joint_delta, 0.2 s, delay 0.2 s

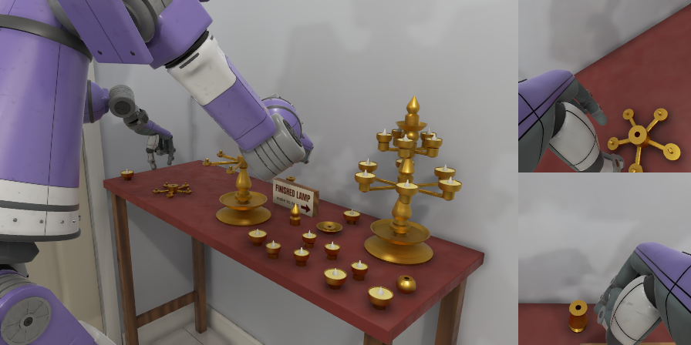R joints 56 22 -39 84 6 -64 82, 634 -134 113, 28 34 -90, 81 -59 3, 0, tips 21 44 81, 18 48 125, 6 44 74, -10 40 66. L joints 47 51 -45 107 29 -58 41, 500 225 93, 2 0 -100, -99 12 -2, 26, tips 15 -18 125, 15 -75 126, 6 -43 74, -10 -40 66. Torso joints 465. Base. Camera -406 -649 431, 82 49 -29, 51 -86 1

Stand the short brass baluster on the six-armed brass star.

R500500500500500500500561t494447544i498555500m500500500r500500500 L500500500500500499500501t500500500i500500500m500500500r500500500
